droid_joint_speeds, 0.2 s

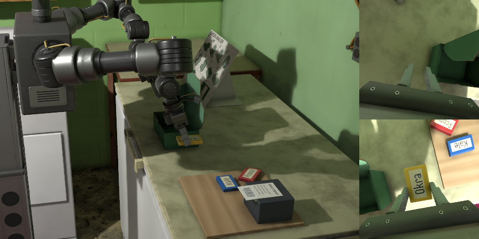R joints 104 33 -116 125 -70 -19 3, 499 -238 113, 31 -3 -95, -7 -100 1, 54. L joints 100 36 -109 127 -65 -23 -4, 505 193 123, 37 -14 -92, -4 -99 14, 30. Torso joints 842. Base. Camera 43 -1754 870, 25 88 -40, 96 -27 1

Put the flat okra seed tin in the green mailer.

[-0.05, -0.64, 0.14, -0.15, -0.10, 0.09, 0.42, 0.55, 0.01, 0.00, 0.00, 0.01, 0.00, 0.00, 0.01, 0.73, -0.002, 0.000, 0.000, 0.00]
